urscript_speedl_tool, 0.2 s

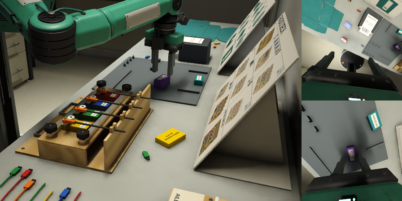R 50 369 1002, 0 100 0, 85 0 -53, 44. L 35 113 1409, 0 100 0, 0 0 -100, 110. Base. Camera 431, 1 43 90, 100 -3 0

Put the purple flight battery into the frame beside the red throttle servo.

speedl(in_tool([0.007, 0.000, 0.021, 0.00, 0.00, 0.00]), a=5) # right
rq_move(154) # right
speedl(in_tool([-0.001, 0.002, -0.001, 0.00, 0.00, 0.00]), a=5) # left
rq_move(0) # left
set_base([0.000, 0.000, 0.00])
